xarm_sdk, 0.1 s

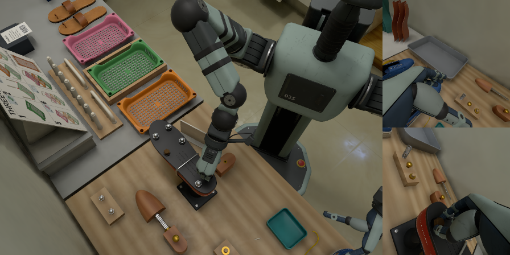R 453 -169 189, 1 -2 -100, 100 -2 1, 5, tips 13 26 104, 15 51 106, 6 36 57, -9 34 51. L 529 157 355, 24 -75 -61, -78 -52 33, 81, tips 13 10 103, 18 -89 104, 3 -89 105, -11 -90 102. Base. Camera 775 -75 1093, -43 -21 -88, -43 90 0
right.set_servo_cartesian([453.2, -169.0, 189.0, 179.5, 0.9, 88.9])
right.set_gripper_position(49)
right.move_thumb(12.8, 26.3, 103.8)
right.move_index(14.6, 50.5, 105.8)
right.move_middle(5.6, 36.5, 57.3)
right.move_ring(-8.6, 33.7, 51.5)
left.set_servo_cartesian([529.1, 157.0, 355.3, 151.4, -45.9, -34.9])
left.set_gripper_position(850)
left.move_thumb(12.6, 10.3, 103.3)
left.move_index(17.8, -89.0, 104.3)
left.move_middle(3.4, -89.5, 105.3)
left.move_ring(-10.6, -90.1, 102.1)
base.move(0.0, 0.0, 0.0)

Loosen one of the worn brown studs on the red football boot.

right.set_servo_cartesian([452.2, -170.9, 186.9, 180.0, 1.0, 114.3])
right.set_gripper_position(0)
right.move_thumb(13.8, 38.7, 99.9)
right.move_index(15.3, 35.2, 100.1)
right.move_middle(5.6, 36.5, 54.7)
right.move_ring(-8.6, 33.7, 49.7)
left.set_servo_cartesian([529.3, 155.6, 355.3, 151.4, -45.8, -34.9])
base.move(0.1, 0.1, 0.0)
